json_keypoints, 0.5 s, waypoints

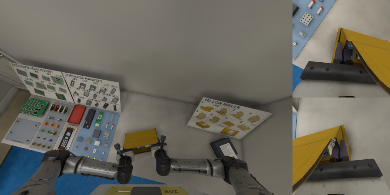R 210 -71 150, 65 9 -76, 9 -99 -4, 2. L 176 129 150, 64 13 -76, 24 -97 4, 2. Base. Head 0 69. Camera 216 0 921, 36 0 -93, 0 -100 0
{"right": {"points": [132.9, -81.2, 241.2, 209.3, -59.6, 150.6, 211.4, -81.6, 149.8]}, "left": {"points": [99.8, 113.4, 241.4, 179.1, 118.1, 150.7, 173.8, 139.5, 149.9]}, "base": [0.0, 0.0, 0.000], "head": [0.001, 1.199]}

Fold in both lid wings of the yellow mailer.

{"right": {"points": [88.9, -95.0, 178.8, 189.1, -67.6, 117.9, 192.6, -87.6, 118.0]}, "left": {"points": [53.7, 111.5, 179.8, 156.9, 119.3, 118.2, 153.6, 139.1, 118.4]}, "base": [-0.1, -0.1, 0.000], "head": [0.003, 1.197]}
